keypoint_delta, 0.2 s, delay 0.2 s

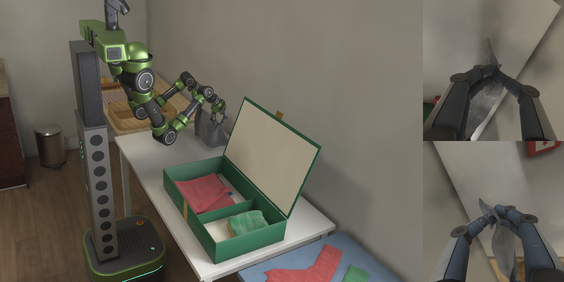R 95 953 2011, 13 99 6, -94 15 -32, 1, tips 0 -5 145, 12 10 148, -12 16 144. L -36 955 2250, 13 99 5, 72 -13 68, 0, tips 0 9 145, 12 -6 146, -12 -6 146. Base. Camera 1185, 2 47 88, 100 -5 0

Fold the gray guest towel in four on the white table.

R489451492504497503513497507t500530481i500473486m500484493 L496451496511497503511499504t500471482i500522488m500523488 B500500500
